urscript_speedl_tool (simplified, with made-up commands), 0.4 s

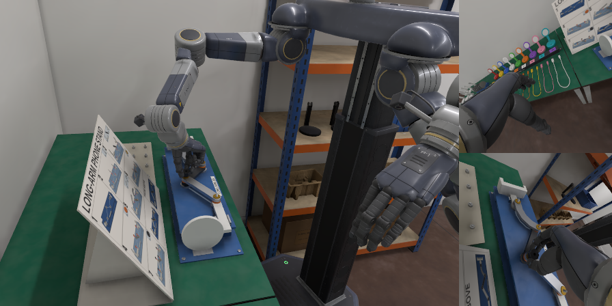R -98 515 846, 0 100 0, 48 0 87, 20, tips 16 28 124, 24 63 125, 6 64 125, -10 40 62, -21 39 56. L 270 334 420, 0 100 0, 87 0 50, 96, tips 15 12 123, 21 -106 124, 4 -106 125, -13 -107 122, -28 -104 102. Base. Camera 613, 3 47 88, 100 -6 0

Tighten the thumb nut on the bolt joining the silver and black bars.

right: speedl(in_tool([0.000, 0.001, 0.003, 0.00, 0.01, 1.74]), a=5)
right: rq_move(240)
right: set_thumb([0.000, 0.000, 0.000])
right: set_index([0.000, 0.000, 0.000])
right: set_middle([0.000, 0.000, 0.000])
right: set_ring([0.000, -0.001, -0.006])
right: set_little([-0.001, -0.002, -0.003])
left: speedl(in_tool([0.000, 0.000, 0.000, 0.00, 0.00, 0.00]), a=5)
left: rq_move(0)
left: set_thumb([0.000, 0.000, 0.000])
left: set_index([0.000, 0.000, 0.000])
left: set_middle([0.000, 0.000, 0.000])
left: set_ring([0.000, 0.000, 0.000])
left: set_little([0.000, 0.000, 0.000])
set_base([0.000, 0.000, 0.000])
